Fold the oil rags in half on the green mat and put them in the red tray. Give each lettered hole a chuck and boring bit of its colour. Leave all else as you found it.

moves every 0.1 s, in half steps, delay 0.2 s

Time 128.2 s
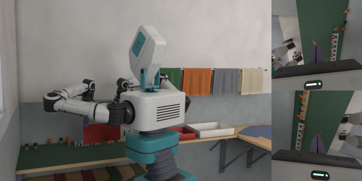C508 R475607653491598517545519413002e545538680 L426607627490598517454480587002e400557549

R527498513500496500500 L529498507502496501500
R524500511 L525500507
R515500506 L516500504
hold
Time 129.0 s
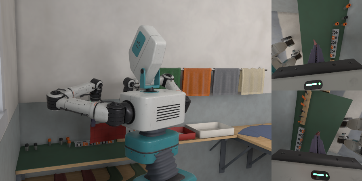C508 R484606657490598518548520415002e555539683 L435607629490598518452479585002e402555555

hold
hold
hold
hold
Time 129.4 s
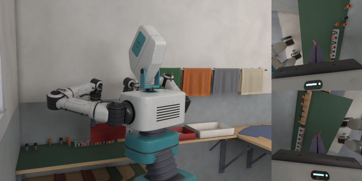C508 R483606657490598518548521415002e555538683 L435607629490598518451479585002e402555555

hold
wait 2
B500500498
B500500492
B500500481
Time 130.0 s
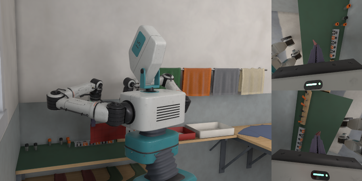C508 R483606657490598518548521415002e555538683 L435607629490598518451479585002e402555555

B500500470
R502500501 L501500503 B500500459
B500500450
R503500499 B500500442
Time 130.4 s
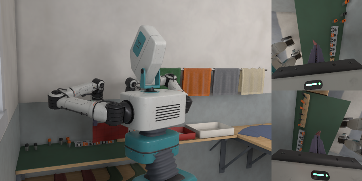C508 R489606659491598519543521412002e561538682 L439607634491598518456479587002e402555562

R503500499 B500500435
B500500430
L502500501502502501500 B500500426
B500500423
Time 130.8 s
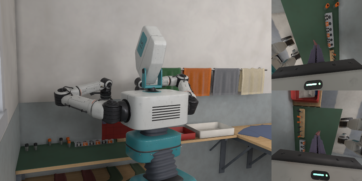C508 R506606665494598520527521406002e582538674 L453607649494598520472479594002e404555585

R502500501 B500500423
B500500424
B500500427
B500500431
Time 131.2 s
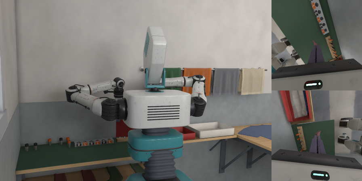C508 R531606668499598521505521402002e606538659 L475607665499598521495479598002e412555613

B500500437
B500500444
B500500453
R497498501 B500500462
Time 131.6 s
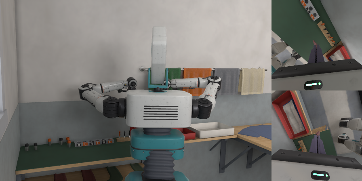C508 R553606665503598521484521404002e625539640 L498607674503598521516479596002e426555637

L497500501 B500500472
B500500483
R498500499 L496500499498500499500
L498500499
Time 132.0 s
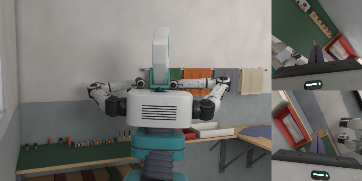C508 R565606661506598520472521406002e634538628 L512607677506598521528479594002e436555649

hold
hold
hold
hold
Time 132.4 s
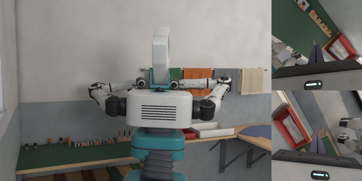C508 R566606661506598520471521407002e634538627 L513607677506598520528479594002e436555650

hold
R510500508500498500500 L508500501500498500500
R522502515502494501500 L518498503503494499500
R529502520503492499500 L524498505504492500500
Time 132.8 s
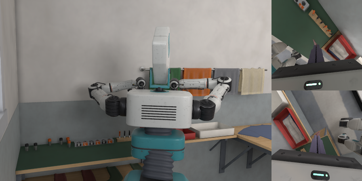C508 R566606661506598520471521407002e634538627 L513607677506598520528479594002e436555650

R531502520503492499500 L524498505503492499500
R529500524503490499500 L526500506503490499500
R530500527504490500500 L527500508504490500500
R533500530504490500500 L529500509504490500500
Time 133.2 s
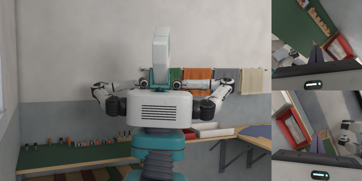C508 R572606665506597522477522405002e639540625 L518606678506597522523478595002e441555652

R535500533504488500500 L531500510504490500500
R536500535505488498500 L532500512504488500500
R535500537507488498500 L531500514507488498500
R534500541507488498500 L530500516507486498500
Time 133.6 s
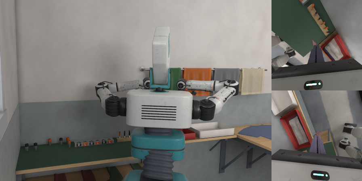C508 R579606672504597525485525404002e644543622 L524606680504597525515475596002e448554655

R535498543507486498500 L531500519507486498500
R533498547508486501500 L533500519507486498500
R534500550508486501500 L533500521509486499500
R532500551509486499500 L532498523509486499500
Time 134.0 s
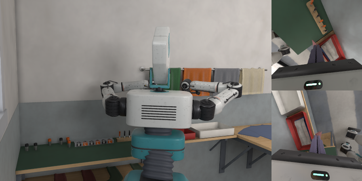C508 R585606679502596529493529404002e647546619 L530606683502596529506471595002e456553657

R531498553511486500500e507504492 L531498525509486499500
R530500556511484500500 L530500527511486500500
R527500558511484500500 L530500529510484502500
R525500559511486500500 L527500530510484502500
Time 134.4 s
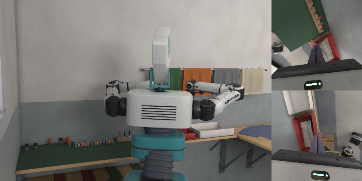C508 R593606692498594535505535407002e650549617 L538606689498594535495465594002e465551658

R522500560513486501500 L526500532513486501500
R518502560512484502500 L524502533513486501500
R515502561512486502500 L519504533510486502500
R512502563512486502500 L516504536510486502500
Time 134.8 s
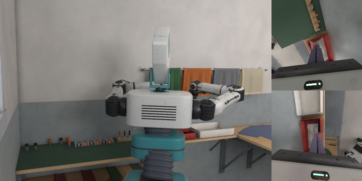C508 R599607705493591542515542411002e650551618 L544606696492590542485457589002e475551658

R508504563512488502500 L514504537512488502500
R506506562512490502500 L513504539512488502500
R504506562512490502500 L508506540512490502500
R499506558512492502500 L503508542512492502500
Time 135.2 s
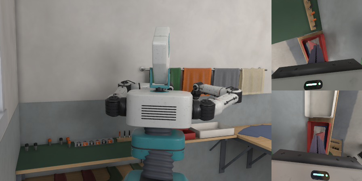C508 R601607719486587547524550416002e647555621 L548607704486587548476450583002e484551657

R494506555512494502500 L498508544510494502500
R490508554512496502500 L493508547509496504500
R489512551510498502500 L490510548509498504500
R488512547510500502500 L487514546509500504500
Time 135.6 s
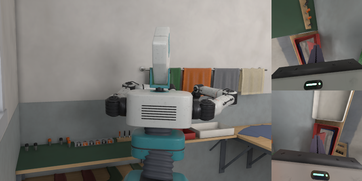C508 R601609730481583553527556422002e643558627 L549609712481583553472444578002e489553656

R488514543507500503500 L485516544510500502500
R487516540507500503500 L487516540508500501500
R488518538507500503500 L488516538506500502500
R489516534506500500500 L489516534506500502500
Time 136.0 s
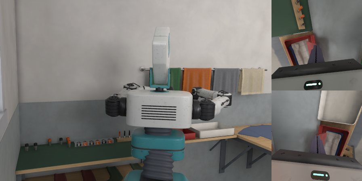C508 R598612742478579558527562426002e637562632 L546612723478578559473438573002e491555656

R490516531506500500500 L490516531506500502500
R490514531 L492516527504500501500
R493514525504500501500 L491514524504500501500
R494508515 L494508515
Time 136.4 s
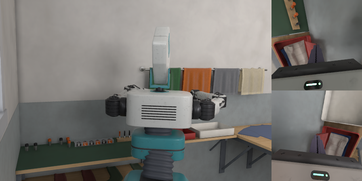C508 R596616750477576561527566429002e630565636 L543616731477576561474434571002e492558656

hold
hold
hold
hold
